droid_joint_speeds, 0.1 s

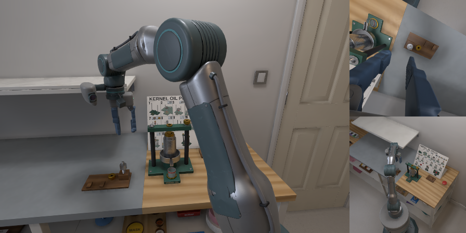R joints -36 21 82 -1 77 28, 486 323 218, 1 -1 -100, -13 99 -1, 40. Torso joints 71. Base. Camera -180 167 515, 93 -8 -35, -9 -100 -1

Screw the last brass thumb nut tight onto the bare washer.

[-0.15, 0.17, 0.11, 0.02, -0.25, -1.31, 0.55, 0.000, 0.000, 0.000, 0.00]
